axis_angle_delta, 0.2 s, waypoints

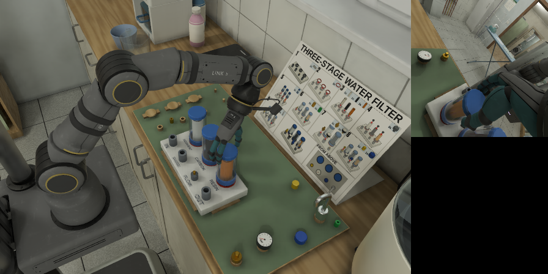R 443 -91 170, 2 0 -100, -95 -30 -2, 64, tips 12 0 104, 18 77 105, 3 78 105. Base. Camera 133 -571 822, 31 61 -72, 89 -46 -1

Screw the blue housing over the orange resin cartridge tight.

position: 0.2 0.0 0.0; rotation: 0.02 0.03 1.00 14.0; gripper: 6.5; thumb: 0.1 0.0 0.0; index: 0.0 -0.1 0.0; middle: 0.0 -0.1 0.0
base: 0.0 0.0 0.0
